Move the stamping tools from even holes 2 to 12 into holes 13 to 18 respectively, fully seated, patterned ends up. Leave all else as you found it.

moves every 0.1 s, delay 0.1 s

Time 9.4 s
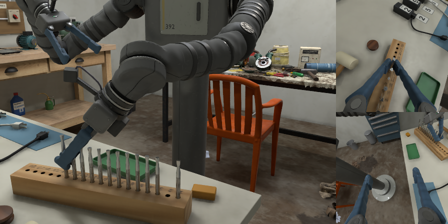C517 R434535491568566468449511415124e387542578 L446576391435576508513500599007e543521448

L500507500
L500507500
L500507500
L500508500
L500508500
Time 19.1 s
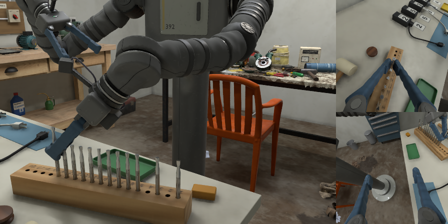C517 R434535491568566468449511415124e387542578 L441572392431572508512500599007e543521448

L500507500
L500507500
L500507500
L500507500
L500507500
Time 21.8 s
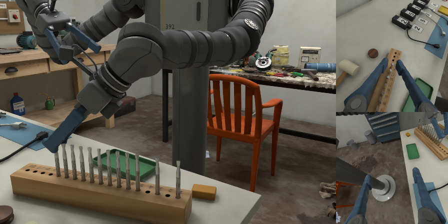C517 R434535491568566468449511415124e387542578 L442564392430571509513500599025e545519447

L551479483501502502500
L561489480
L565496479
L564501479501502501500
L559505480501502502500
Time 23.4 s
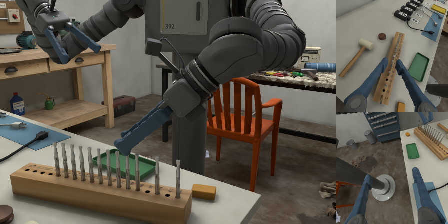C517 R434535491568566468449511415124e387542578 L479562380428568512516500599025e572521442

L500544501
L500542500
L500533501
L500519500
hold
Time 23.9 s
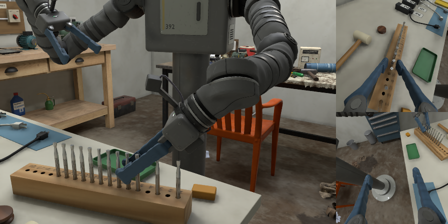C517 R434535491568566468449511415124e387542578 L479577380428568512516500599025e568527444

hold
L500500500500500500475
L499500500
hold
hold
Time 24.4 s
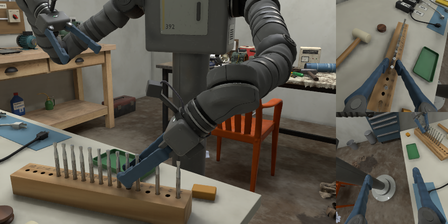C517 R434535491568566468449511415124e387542578 L479578380428568512516500599009e568527445

hold
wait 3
L500489500
L500477500
L500458499
L500443500
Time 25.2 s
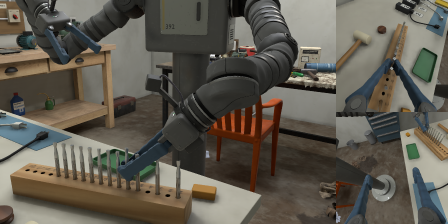C517 R434535491568566468449511415124e387542578 L479574380428568512516500599006e568527444

L500432500e514471489
L498427501
L491434503
L480444507500500500500
L462462513500499500500
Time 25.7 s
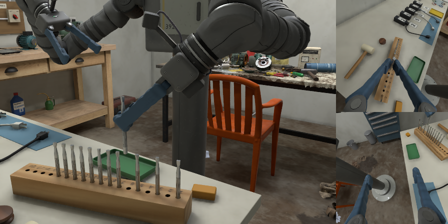C517 R434535491568566468449511415124e387542578 L476547381428568512516500599006e572515440

L446478519500498500500
L434490523500497500500
L429496524500497500500
L429499524500497500500
L432502523
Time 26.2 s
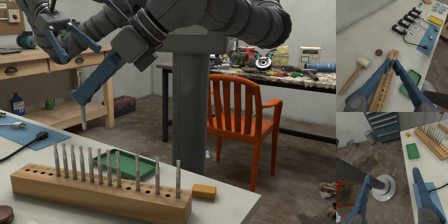C517 R434535491568566468449511415124e387542578 L455541388428568510514499599006e561511440

L444507519499498500500
L459510514499498500500
L476509508
hold
hold
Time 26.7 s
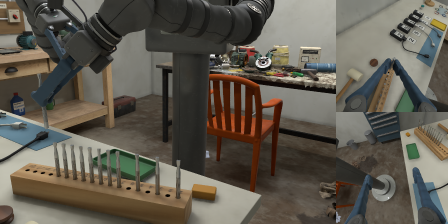C517 R434535491568566468449511415124e387542578 L436544394428569508511500599006e545510444

hold
hold
hold
L500507500
L499515500
L499529500
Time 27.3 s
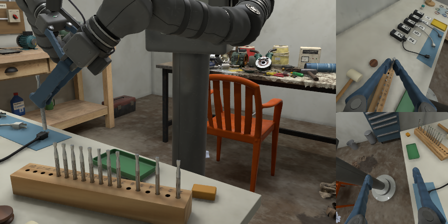C517 R434535491568566468449511415124e387542578 L436545394428569508511500599006e544510445

L499540500
L500548500
L501550500
L501543500
L500533500
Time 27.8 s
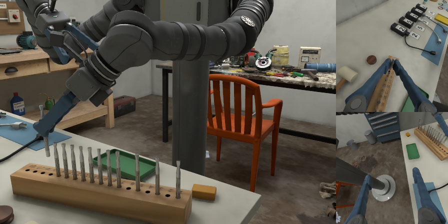C517 R434535491568566468449511415124e387542578 L436561394428568508511500599006e543517447

L500521500
hold
hold
hold
hold
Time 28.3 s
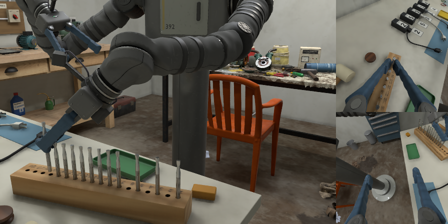C517 R434535491568566468449511415124e387542578 L436568394428569508511500599006e541520449

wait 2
L500502500
L500504500
L500506500
L500506500
L500507500
L500507500
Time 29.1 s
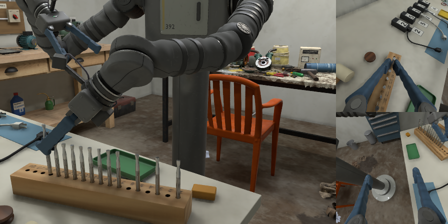C517 R434535491568566468449511415124e387542578 L436569394428569508511500599006e541521449

L500507500
L500507500
L500507500
L500507500
L500507500
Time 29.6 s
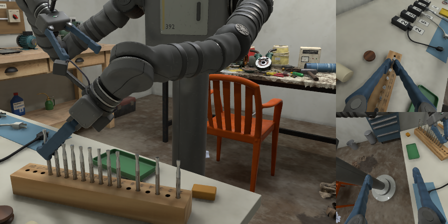C517 R434535491568566468449511415124e387542578 L436572394428569508511500599006e540522450

L500507500
L500507500
L500507500
L500507500
L500507500
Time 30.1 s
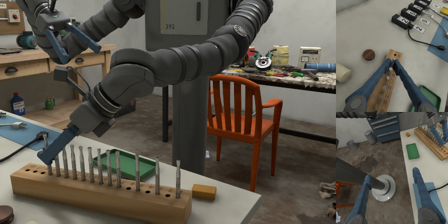C517 R434535491568566468449511415124e387542578 L436575394428569508511500599006e539522451

L500507500
L500507500
L500507500
L500506500
hold
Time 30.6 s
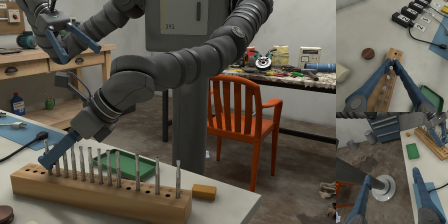C517 R434535491568566468449511415124e387542578 L436578394428569508511500599006e538523451

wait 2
L500500500500500500518
L500498500
L500497500
L500494500
L500487500500500501500
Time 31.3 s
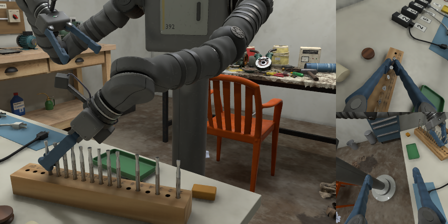C517 R434535491568566468449511415124e387542578 L436578394428568508511500599012e538523451

L500477499500501501500
L502461499500501502500
L506449498501502502500e520486486
L520449493501502503500
L534457489
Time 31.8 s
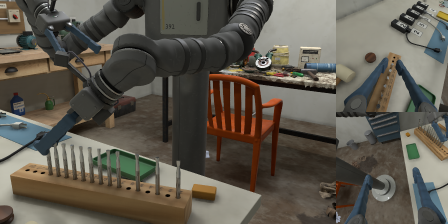C517 R434535491568566468449511415124e387542578 L437565394426567509512500599025e542521449

L550473483501502502500
L561485480501502502500
L566496478501502503500
L565503478501502503500
L552510483
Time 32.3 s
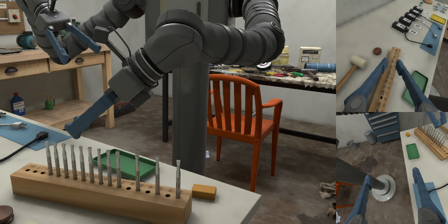C517 R434535491568566468449511415124e387542578 L457556387425565511514500599025e559520443

L536514488500502502500
L519513494
hold
L503504499
hold
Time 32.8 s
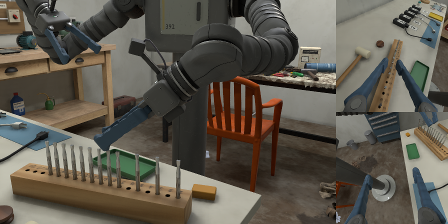C517 R434535491568566468449511415124e387542578 L469560383423563512516500599025e568524443

hold
hold
L500509500
L500519500
L500531501
L500538501
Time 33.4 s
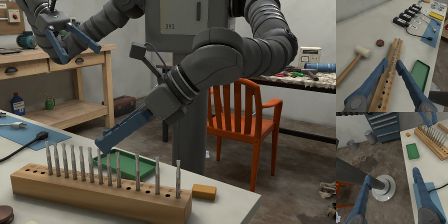C517 R434535491568566468449511415124e387542578 L469563383423563512516500599025e567524444

L500536501
L500528500
L500517500500500500500
hold
hold
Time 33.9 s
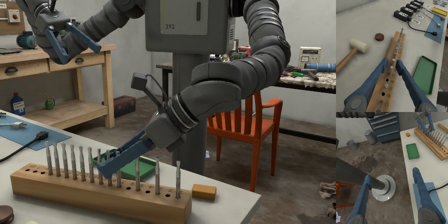C517 R434535491568566468449511415124e387542578 L469575383423563512516500599025e564529446

L500501500500500500475
hold
hold
hold
hold
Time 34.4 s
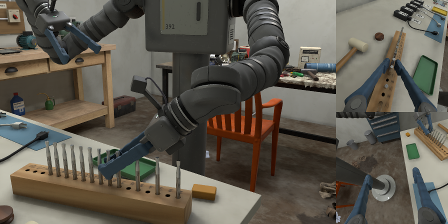C517 R434535491568566468449511415124e387542578 L469576383423563513516500599007e564529446

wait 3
L500491500
L500479500
L500461499
L500447500
L500436500e513474488
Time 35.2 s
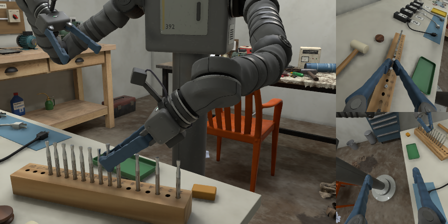C517 R434535491568566468449511415124e387542578 L469571383423563512516500599006e565528445

L500431501
L494433502
L486441505
L469457510500499500500
L454472516500498500500
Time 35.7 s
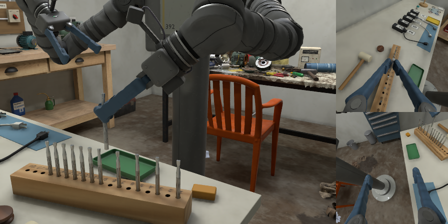C517 R434535491568566468449511415124e387542578 L468546384423563512516500599006e569517441

L441487520500497500500
L435494522500497501500
L434499522500497501500
L436501522500497500500
L448506518499497500500
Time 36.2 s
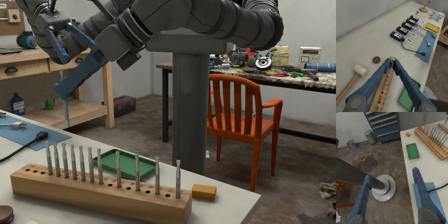C517 R434535491568566468449511415124e387542578 L446539391423563511513499599006e555512442

L462510513
L479509507
L490506503
hold
hold
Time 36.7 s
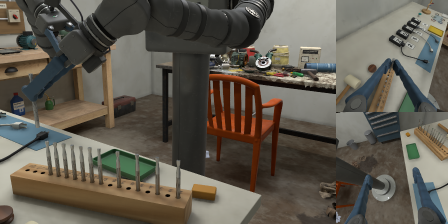C517 R434535491568566468449511415124e387542578 L432541396423563508511500599006e544512445

hold
L500507500
L500515500
L500529500
L500540500
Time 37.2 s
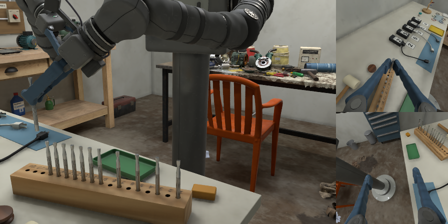C517 R434535491568566468449511415124e387542578 L431545396423563508510500599006e544514446

L500548501
L500550501
L500543501
L500533500
L500520500
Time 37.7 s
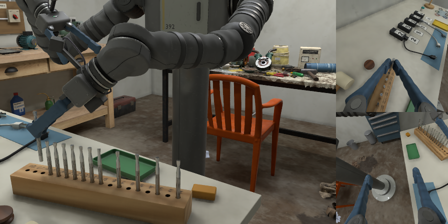C517 R434535491568566468449511415124e387542578 L431561396422563508511500599006e542520448

hold
hold
L500501500
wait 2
L500501500
L500502500
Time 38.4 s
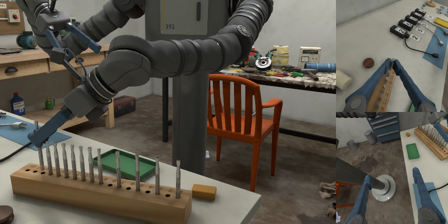C517 R434535491568566468449511415124e387542578 L431565396423563508510500599006e541522450

L500504500
L500505500
L500507500
L500507499
L500508500
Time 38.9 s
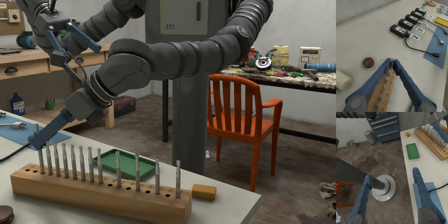C517 R434535491568566468449511415124e387542578 L431567396423563508511500599006e540523450

L500507500
L500507500
L500507500
L500507500
L500507500
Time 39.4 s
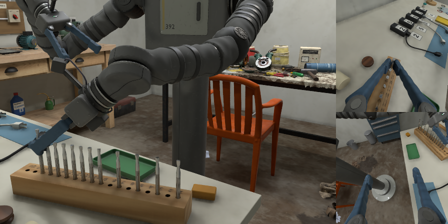C517 R434535491568566468449511415124e387542578 L431570396423563508511500599006e539523451

L500507500
L500507500
L500507500
L500507500
L500507500
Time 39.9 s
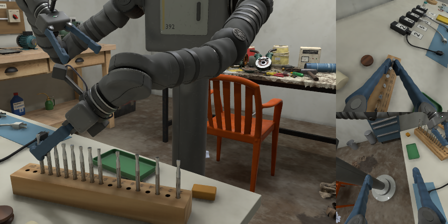C517 R434535491568566468449511415124e387542578 L431573396423563508511500599006e539524451

L500507500
L500507499
L500508499
L500506500
L500504500
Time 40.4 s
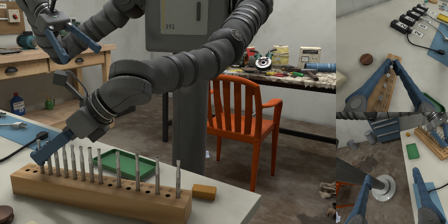C517 R434535491568566468449511415124e387542578 L431576396422563508510500599006e537524452

hold
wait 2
L500501500501500499518
L500499500
L500498501
L500495501500500500500
